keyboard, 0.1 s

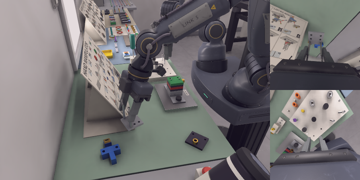R 150 427 929, 0 100 -1, 53 1 85, 29. L -43 405 474, -32 93 -16, 49 1 -87, 51. Base. Camera 1323, -2 56 83, 100 4 0

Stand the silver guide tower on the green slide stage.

R> a1 f1 w23 e5 x7 L> d17 r2 w21 q6 l1 x10
